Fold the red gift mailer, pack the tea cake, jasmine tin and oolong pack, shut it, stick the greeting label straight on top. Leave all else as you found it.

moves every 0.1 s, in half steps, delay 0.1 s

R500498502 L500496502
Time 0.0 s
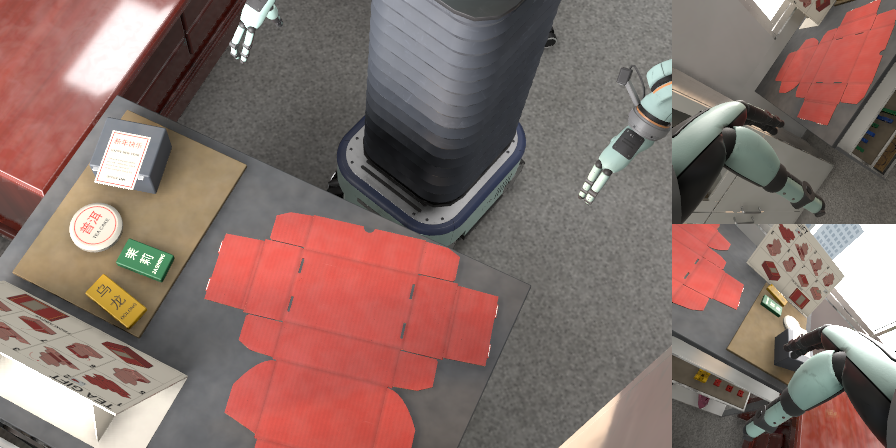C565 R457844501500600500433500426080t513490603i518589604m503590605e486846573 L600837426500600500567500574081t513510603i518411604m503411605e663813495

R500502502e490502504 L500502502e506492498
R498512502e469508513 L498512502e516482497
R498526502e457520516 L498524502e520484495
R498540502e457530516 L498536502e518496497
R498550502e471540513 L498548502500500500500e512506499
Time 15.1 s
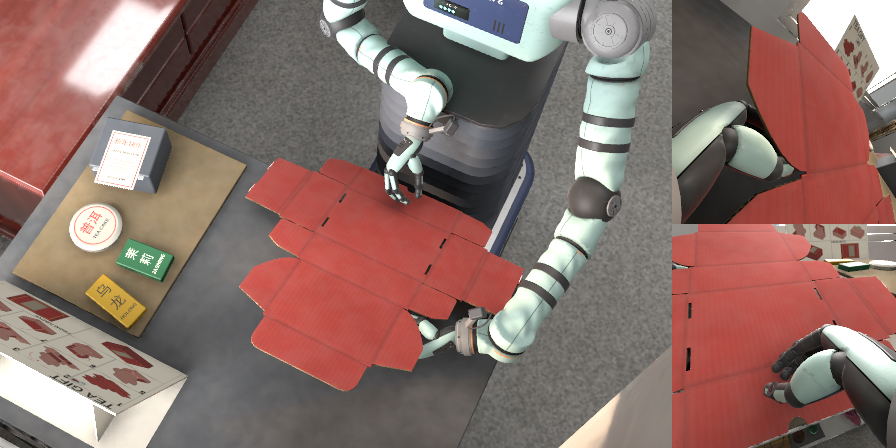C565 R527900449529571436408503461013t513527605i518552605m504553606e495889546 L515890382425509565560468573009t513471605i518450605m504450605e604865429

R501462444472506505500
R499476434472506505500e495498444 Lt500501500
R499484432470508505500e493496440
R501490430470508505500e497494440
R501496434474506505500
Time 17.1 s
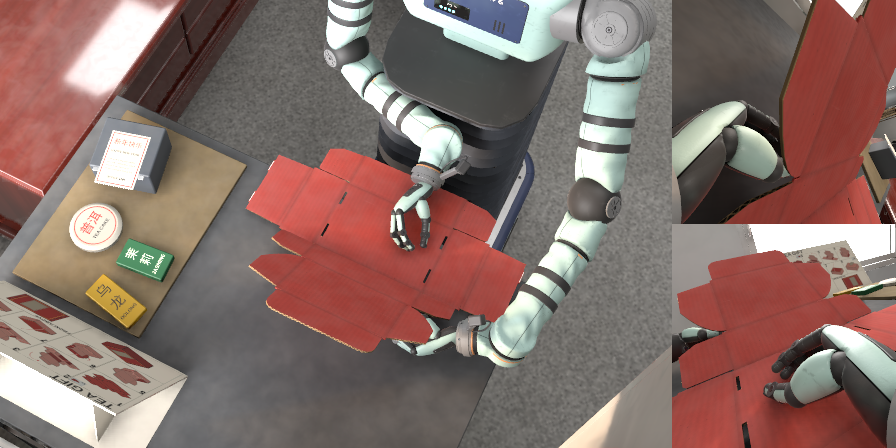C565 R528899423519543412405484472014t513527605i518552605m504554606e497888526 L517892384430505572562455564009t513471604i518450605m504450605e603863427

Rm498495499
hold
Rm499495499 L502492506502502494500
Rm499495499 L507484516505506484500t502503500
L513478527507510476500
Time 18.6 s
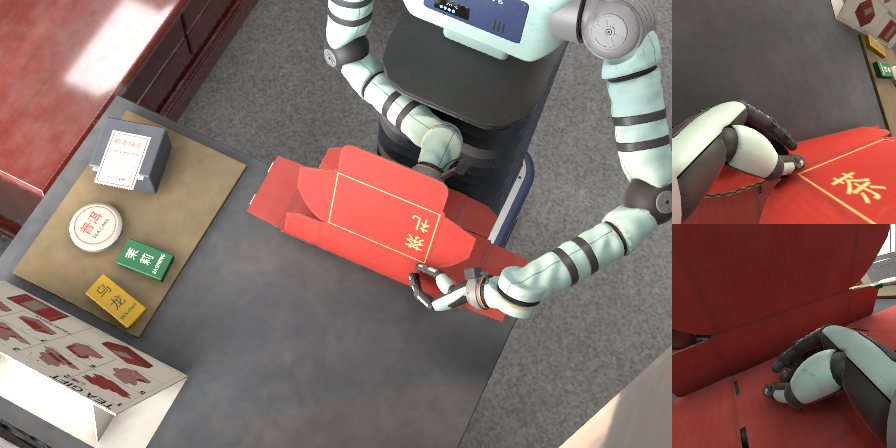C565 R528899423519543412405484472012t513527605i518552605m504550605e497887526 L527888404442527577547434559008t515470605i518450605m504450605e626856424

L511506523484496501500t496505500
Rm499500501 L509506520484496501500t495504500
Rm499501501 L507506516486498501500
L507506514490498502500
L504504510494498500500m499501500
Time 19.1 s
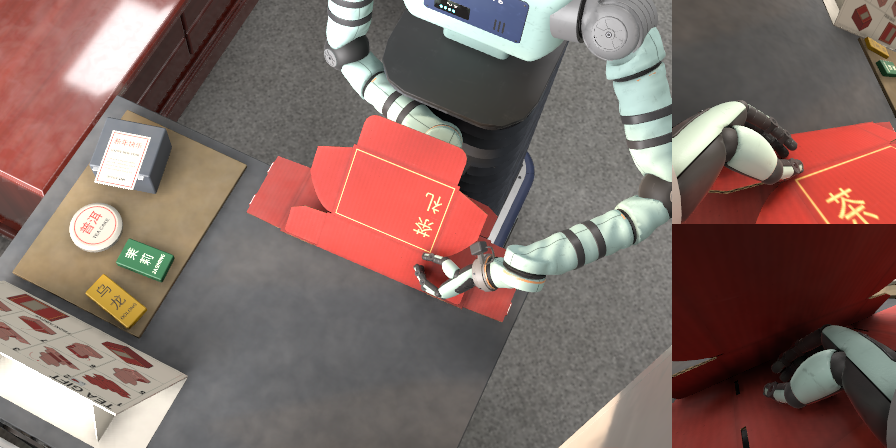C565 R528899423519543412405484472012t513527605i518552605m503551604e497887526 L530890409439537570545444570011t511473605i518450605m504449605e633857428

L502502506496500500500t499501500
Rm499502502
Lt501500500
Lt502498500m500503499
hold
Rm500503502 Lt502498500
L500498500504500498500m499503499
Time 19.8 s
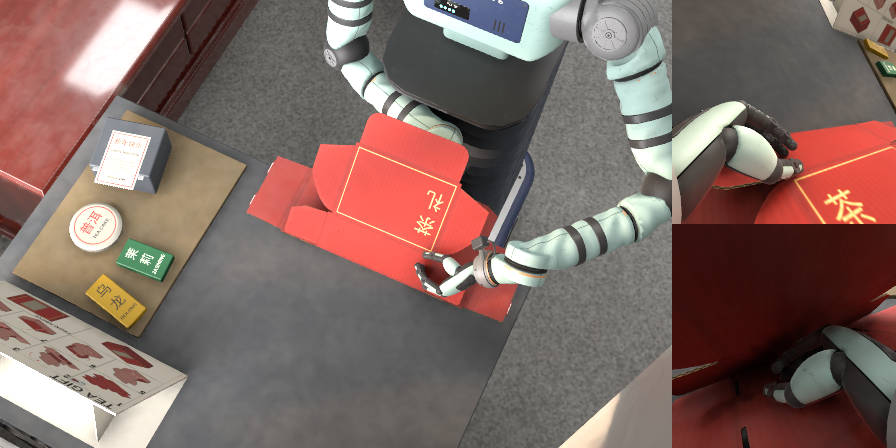C565 R528899423519543412405484472012t513527605i518552605m503551605e497887526 L530890410438539568545447571011t512473605i518450605m504449606e635858429

L494494492512502499500
Rm499504502 L489490481520506497500m499504499
Rm499504502 L485486471524508497500
L480486463524508499500
L476490453520508503500
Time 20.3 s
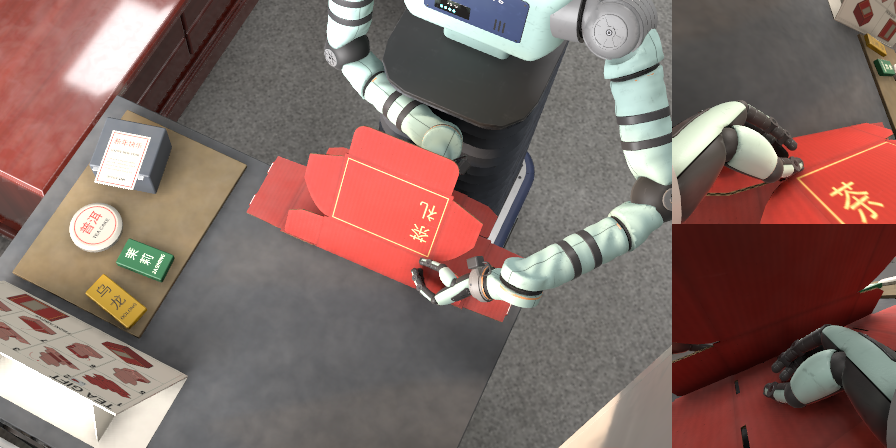C565 R528899423519543412405484472012t513527605i518552605m504551605e497887526 L528888405442528576547436560008t513472605i518450605m503452605e629856426

L471496446513504511500t499500500m501498501
Rm499504502 L467502440505496522500
L472506451499492522500
Rm498505503 L485504475497494512500m500499500
hold
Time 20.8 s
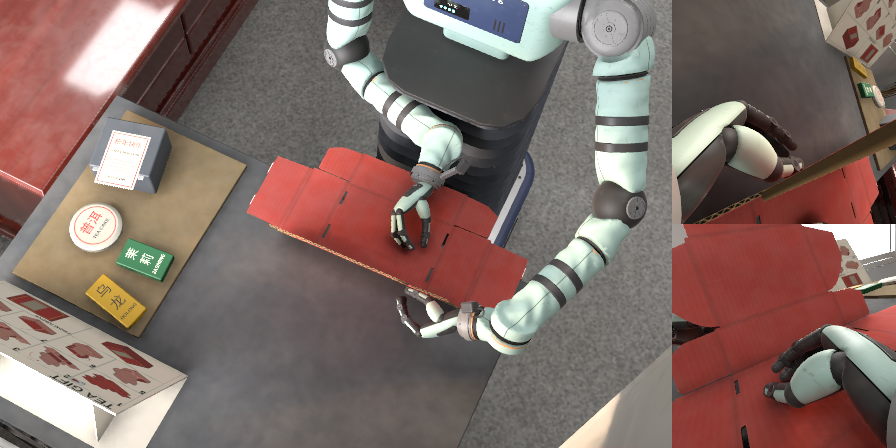C565 R528899423519543412405484472012t513527605i518552605m504551605e497887526 L521888391440514579557438554009t513472605i518450605m504450605e612857423

hold
hold
Rm499505502
hold
L498498498
Rm499506502
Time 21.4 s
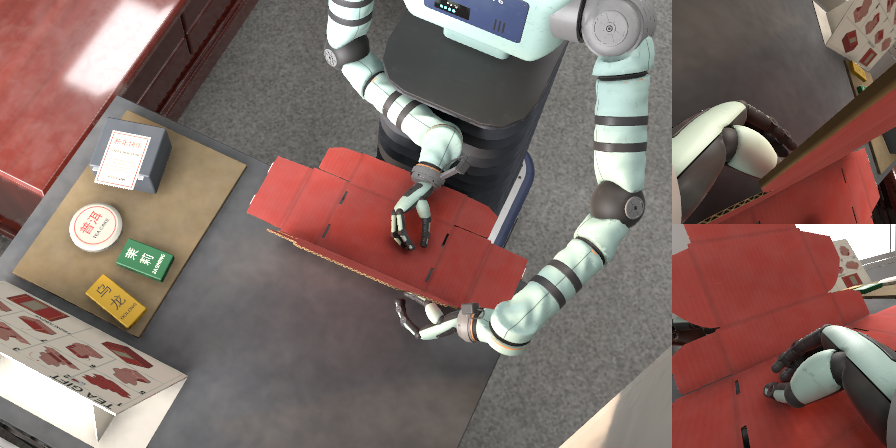C565 R528899423519543412405484472012t513527605i518552605m503552605e497887526 L521888391439514578557439555009t513471605i518450605m503450605e611857423

hold
L500500502
Rm499506503
R498504500t500498500i500502500m499508503 L502498500t500502500i500498500m500498500
R498488500t500492500i500507500m499514502 L513496483t500507500i500492500m500492500
R496470500502498502500t500487500i500513500m498522501e490498494 L526496465498500500500t500515500i500487500m500487500
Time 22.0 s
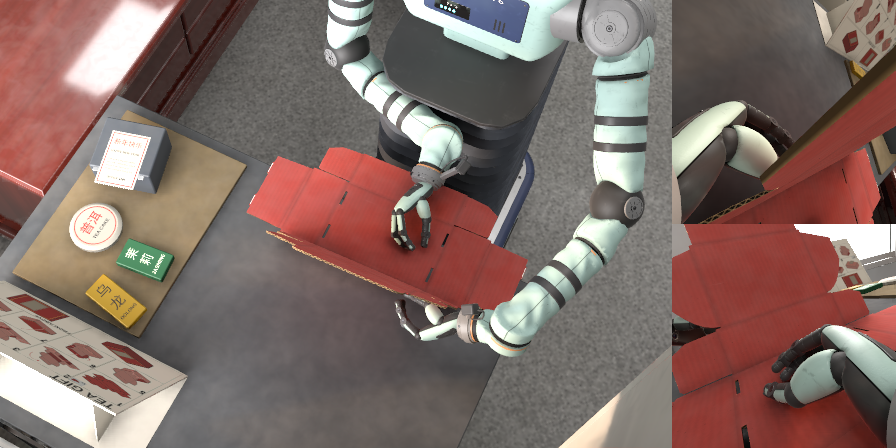C565 R528899423519543412405484472013t513526605i518552605m503552605e497887526 L521888391439514578557439555009t513471605i518450605m503450605e611857423

R488464509503478516500t500484500i500516500m500517499 L532496468488502501500t500518500i500483500m500483500
R479472519506456532500m501507499e401484511 L535496478478502503500t500517500i500484500m500484500
R471478523508444538500m501500499 L537494484472502505500t500511500
R467480520508442540500 L539494488472502505500
R465484514508442542500 L539498490472502505500
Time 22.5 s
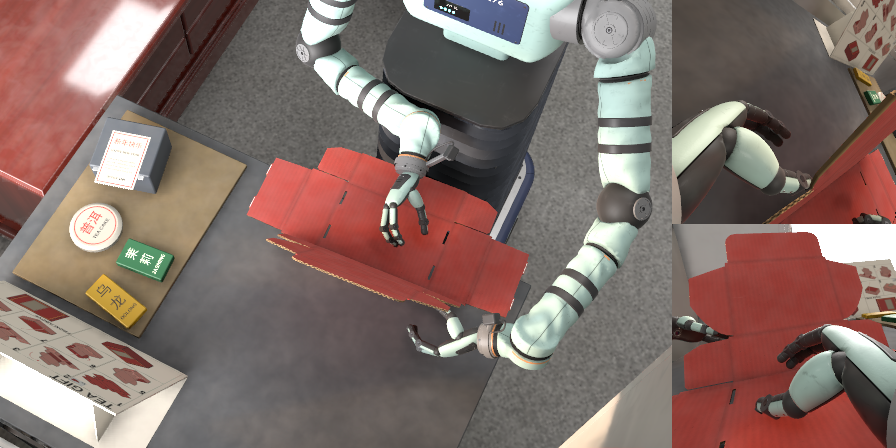C565 R525893426532553421421469447048t513510605i518569605m503572606e479884527 L529888382439523576559448562049t512491605i518430605m503430605e615856422

R466486508508442542500m500499500e366402461 L541502490472502507500
R466488504510440541500e376384452 L542502494472502507500
R464492502512440541500e396372449 L542502502472504505500
R466494500510442541500e421368446 L542504510472504505500
R466496498510442541500 L539504516472502507500
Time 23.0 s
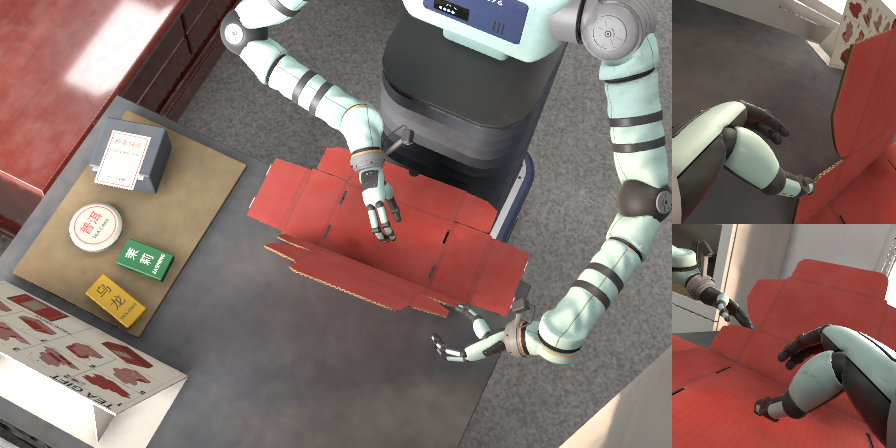C565 R516891429543574448477453414048t513509605i518570605m503570605e445858518 L541890380440540569562470572053t512494605i518428605m503428605e625858426

R468498496512442543500 L537506522474502507500
R470502493510440543500 L535510528474502505500
R475504489510440541500 L530510532472502507500
R477506487512442543500 L522508535474504507500
R481510485512442543500 L496508532484502503500
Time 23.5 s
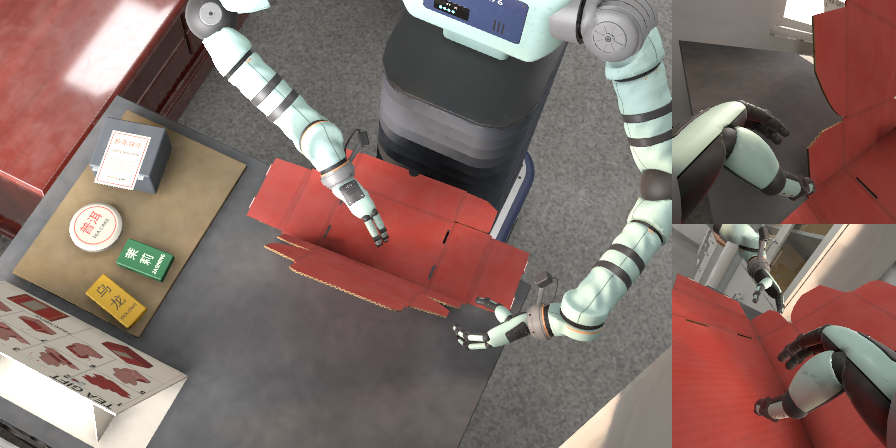C565 R508893428531592476542464417048t513509605i518570605m503570605e438824501 L550893385438554557564494576053t512494605i518428605m503428605e638864436

R485512483510442545500 L471508527
R489514483510442545500 L455506526
R491514486510446543500e586444424 L455504526
R494518492509464528500e558480453 L481496527
R498522498 L509486530500498500500
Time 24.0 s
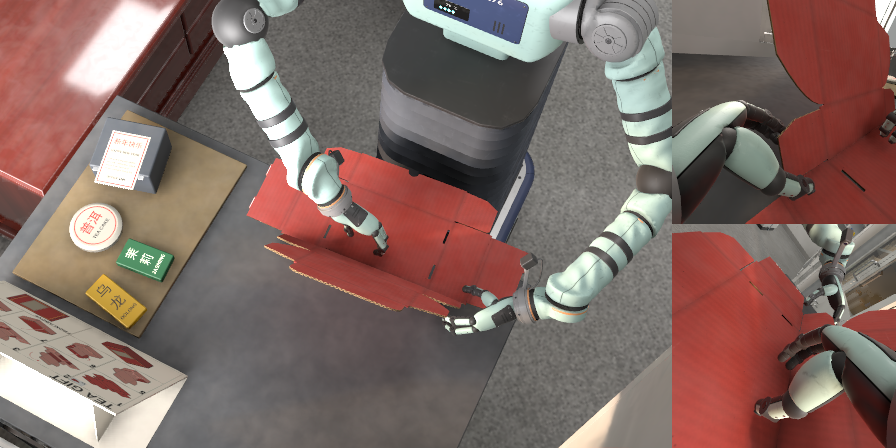C565 R504897424501600493587496451048t513509605i518570605m503570605e455801479 L543896392438558553565500576053t512494605i518428605m503428605e637867440

R500516502 L518478541500490500500
R498508504500500502500 L515474555500484500500
L501478560500482500500
L485480561500482500500e520514539
L471484561498482496500e498528540
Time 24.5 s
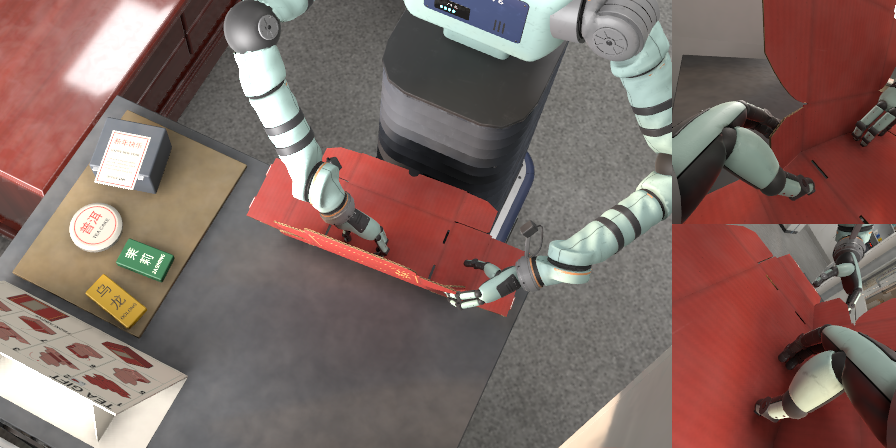C565 R504900424496600494590501456048t513509605i517570605m503570605e457802477 L546891404433558546556500583054t512494605i517426605m503428605e647867447

Rm501500500 L461488558495480490500i501502500e474542543
L460492542495480490500i501503500
L463496526494480492500
L467500518496482490500
R500508502 L467500516496480490500
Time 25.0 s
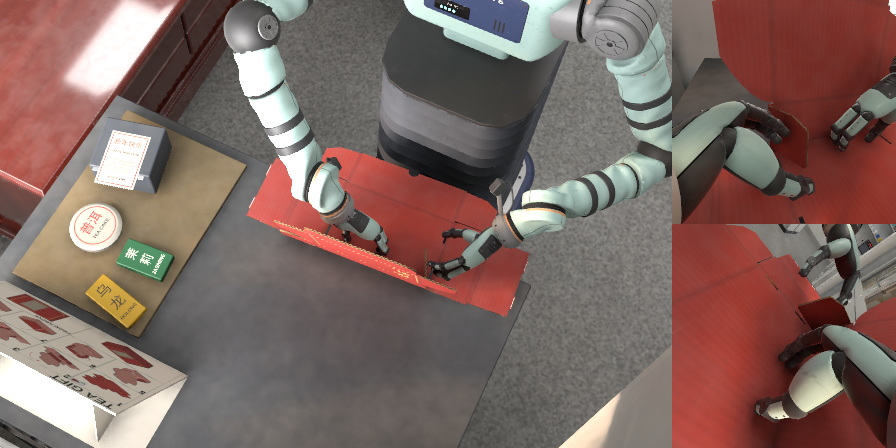C565 R503900424497600494590501456049t513509605i518570605m504570605e457802477 L537889416430564530539500592053t512494605i518429605m503428605e641877459

L457502512497476488500
L448506507497472486500
Ri501500501 L446508501497470488500
Rm499500499 L450510496496472490500e421516522
L458514490498474492500i501499501e442506501
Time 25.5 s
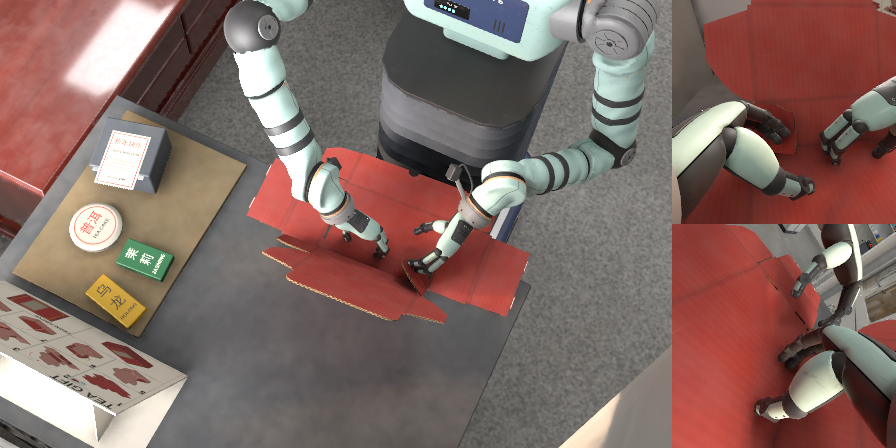C565 R503900424497600494590500456048t513509605i518570605m504570605e457803476 L526891417432572512516500599053t512494605i518430605m503428605e620887469

Rm499500500 L467514486500476496500e458502492
L480508491500484500500i500499500e474500493
L494500498500496500500
L510494506500508500500
L523488511500516502500
